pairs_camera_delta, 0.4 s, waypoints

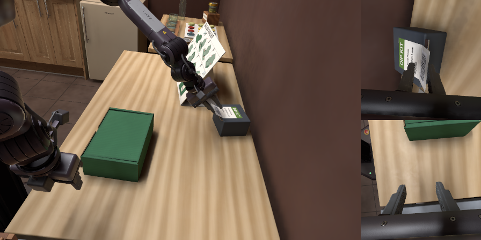R -262 141 552, -7 54 84, 99 14 -1, 51. L 138 -47 937, 62 55 56, -77 56 29, 21. Base. Camera 608, 11 -79 -60

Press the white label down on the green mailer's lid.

R: position x=+1 y=+0 z=+0 rotation rx=+0.0 ry=+0.1 rz=-0.2 grip=+1 | L: position x=+1 y=+0 z=+1 rotation rx=-0.6 ry=+0.3 rz=-0.1 grip=-6 | base forward=+0 left=+0 turn_left=+0.0
